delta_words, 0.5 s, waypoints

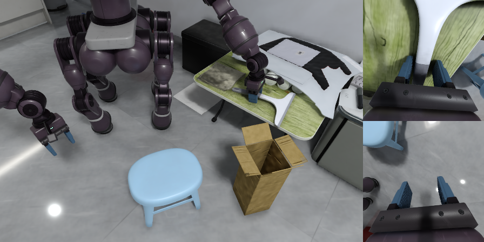R -425 668 527, 21 97 -15, -68 3 -73, 59. L 331 747 861, 14 99 -10, -54 -1 -84, 46. Camera 1053, -1 72 69, 100 1 0

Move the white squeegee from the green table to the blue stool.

R right 0 tipaway 0 L right 1 up 1 away 1 tipaway 0 close 40
